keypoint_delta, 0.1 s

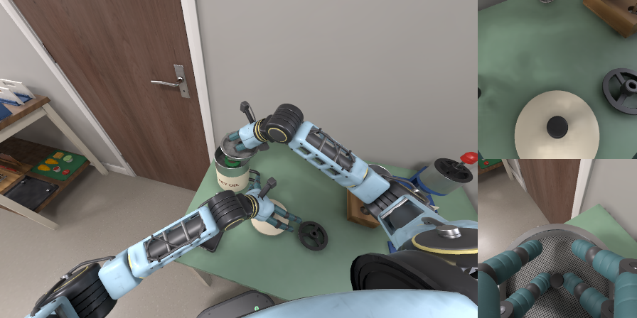R -1 425 450, -46 71 53, 75 0 66, 26, tips 19 -21 131, 19 21 131, -19 12 131, -19 -13 132. L 110 525 277, 62 65 44, 59 -1 -81, 112, tips 19 89 117, 19 -89 117, -19 -89 117, -19 88 118. Base. Head -19 49. Camera 635, 0 76 65, 100 0 0

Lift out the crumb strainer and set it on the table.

R561500504513500518528500512t500500500i500500500m500487494r500513495 L490461506505494502507494503t500495503i500507505m500508505r500494504 B500500500
